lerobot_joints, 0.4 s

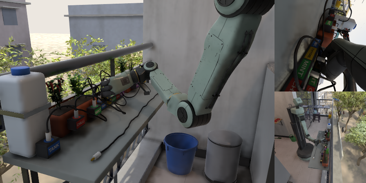R joints 20 17 96 69 -87 -139, 688 17 60, 87 30 -40, -32 95 2, 0, tips 15 56 127, 26 59 130, 8 54 74, -14 52 68. Torso joints 536. Base. Camera -154 613 371, 68 -68 -28, -70 -71 0
{"j1.pos": 20.1, "j2.pos": 17.0, "j3.pos": 95.6, "j4.pos": 69.0, "j5.pos": -86.6, "j6.pos": -139.3, "grip.pos": 0, "thumb_x.pos": 15.2, "thumb_y.pos": 56.5, "thumb_z.pos": 126.9, "index_x.pos": 25.7, "index_y.pos": 58.7, "index_z.pos": 130.2, "middle_x.pos": 8.3, "middle_y.pos": 54.3, "middle_z.pos": 73.6, "ring_x.pos": -13.5, "ring_y.pos": 52.0, "ring_z.pos": 67.5, "t1.pos": 535.6, "forward.pos": 0.0, "left.pos": 0.0, "turn_left.pos": 0.0}

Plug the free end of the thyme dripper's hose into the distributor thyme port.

{"j1.pos": 19.7, "j2.pos": 14.3, "j3.pos": 97.3, "j4.pos": 68.7, "j5.pos": -85.9, "j6.pos": -140.5, "grip.pos": 0, "thumb_x.pos": 28.2, "thumb_y.pos": 83.0, "thumb_z.pos": 106.0, "index_x.pos": 32.7, "index_y.pos": 33.2, "index_z.pos": 105.0, "middle_x.pos": 8.3, "middle_y.pos": 53.9, "middle_z.pos": 75.3, "ring_x.pos": -13.5, "ring_y.pos": 52.0, "ring_z.pos": 67.5, "t1.pos": 535.4, "forward.pos": 0.0, "left.pos": 0.0, "turn_left.pos": -0.1}
